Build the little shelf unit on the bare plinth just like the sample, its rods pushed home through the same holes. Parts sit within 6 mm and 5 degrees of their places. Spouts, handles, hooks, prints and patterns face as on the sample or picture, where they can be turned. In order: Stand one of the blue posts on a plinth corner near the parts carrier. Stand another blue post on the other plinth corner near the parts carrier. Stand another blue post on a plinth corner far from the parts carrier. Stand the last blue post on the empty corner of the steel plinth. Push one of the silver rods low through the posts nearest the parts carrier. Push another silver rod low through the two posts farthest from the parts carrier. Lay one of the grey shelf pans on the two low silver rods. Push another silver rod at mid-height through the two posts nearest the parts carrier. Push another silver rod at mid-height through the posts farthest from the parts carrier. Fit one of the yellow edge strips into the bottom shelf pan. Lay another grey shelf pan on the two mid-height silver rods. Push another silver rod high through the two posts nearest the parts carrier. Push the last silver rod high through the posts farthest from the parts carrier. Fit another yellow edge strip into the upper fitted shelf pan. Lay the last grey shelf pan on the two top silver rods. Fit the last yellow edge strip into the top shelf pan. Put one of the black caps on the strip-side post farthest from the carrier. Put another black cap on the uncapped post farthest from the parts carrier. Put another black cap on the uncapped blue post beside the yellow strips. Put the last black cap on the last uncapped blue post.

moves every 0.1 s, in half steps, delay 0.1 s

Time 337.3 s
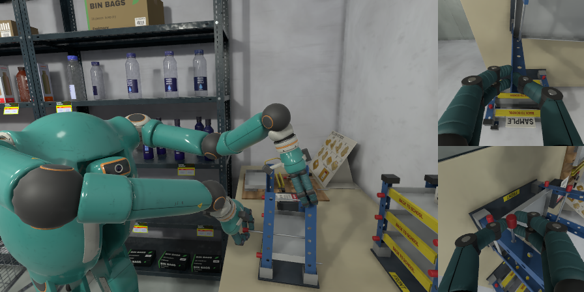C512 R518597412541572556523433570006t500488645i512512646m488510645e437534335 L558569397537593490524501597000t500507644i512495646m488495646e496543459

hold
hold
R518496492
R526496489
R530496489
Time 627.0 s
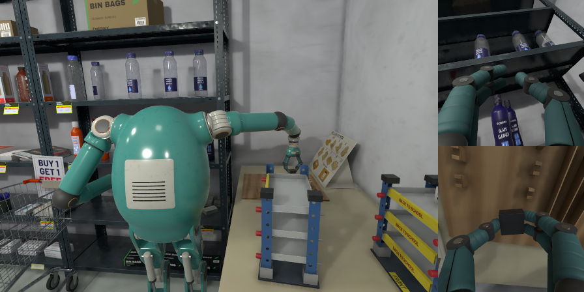C512 R610617607498600500400498491029t500478645i512524646m488524647e573534547 L382553582528417549596527490013t500515645i512485646m488485646e340598484

R488488490500504500500
R475474479500510500500e517454462
R459454463500520500500e520434439
R445444451500526502500e518426424
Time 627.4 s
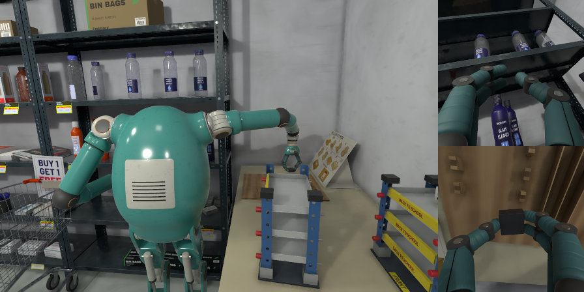C512 R605612602498600500400498499029t500478645i512524646m488524647e576525539 L382553582528417549596527490013t500515645i512485646m488485646e340598484

R439434446500528502500e514430418
R433434444500530502500
R435432444500530502500
R435430444500530502500
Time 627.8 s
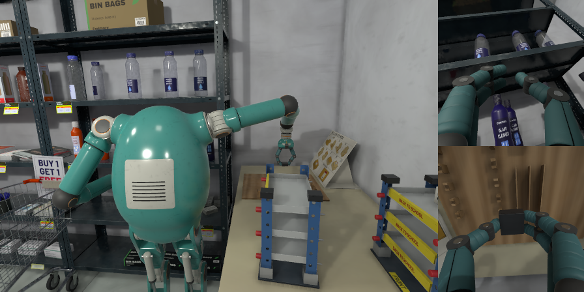C512 R593599592498600501402498518028t500478645i512524646m488524647e578514525 L382553582528417549596527490013t500515645i512485646m488485646e340598484

R435430444498530502500
R435430444498530502500
R435430446500532502500
R435432446500530502500t500526489i500478492m500477491
